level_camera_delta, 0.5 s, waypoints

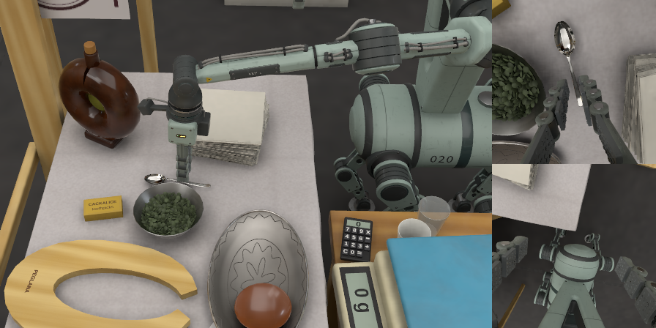R 124 812 1304, 0 100 0, 1 0 100, 116. L -111 1007 948, -6 100 1, 10 -1 99, 17. Camera 1814, 1 72 69, 100 -1 0

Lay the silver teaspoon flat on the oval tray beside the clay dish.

R500500500 L501528500499500501500
